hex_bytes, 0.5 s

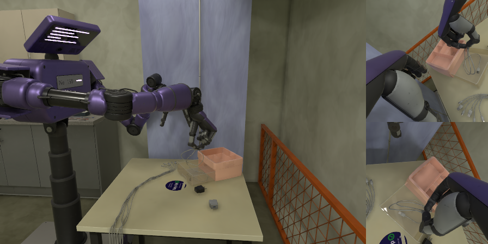R 70 491 1372, -27 94 -21, 79 34 51, 0, tips 28 71 196, 31 100 199, 11 79 110, -18 75 98, -39 73 89. L -53 394 1624, 0 100 0, -100 0 10, 168, tips 26 18 216, 37 -182 218, 7 -183 219, -22 -184 213, -49 -181 180. Camera 1430, 0 23 97, 100 2 0

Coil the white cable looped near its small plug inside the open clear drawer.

6479368895EB72E52CFFD8048277EE8097CC7E7800800800800800800800800800800800800800800800000800800800800800800800800800800800800800800800
